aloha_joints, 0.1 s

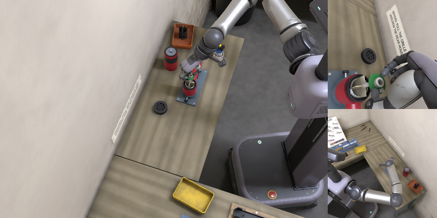R joints 126 73 55 124 -103 -53 36, 469 -183 130, 0 0 -100, 94 33 0, 18, tips 14 16 91, 14 56 92, 5 38 53, -8 36 47. Torso joints 712. Camera 627 664 1480, -3 -47 -88, -99 11 -3
[2.203, 1.277, 0.953, 2.165, -1.796, -0.919, 0.633, 0.22, 0.014, 0.016, 0.091, 0.014, 0.056, 0.092, 0.005, 0.038, 0.053, -0.008, 0.036, 0.047, 0.712]

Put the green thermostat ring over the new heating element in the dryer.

[2.168, 1.293, 0.943, 2.135, -1.744, -0.849, 0.598, 0.03, 0.014, 0.018, 0.090, 0.015, 0.049, 0.089, 0.005, 0.038, 0.052, -0.008, 0.035, 0.047, 0.712]
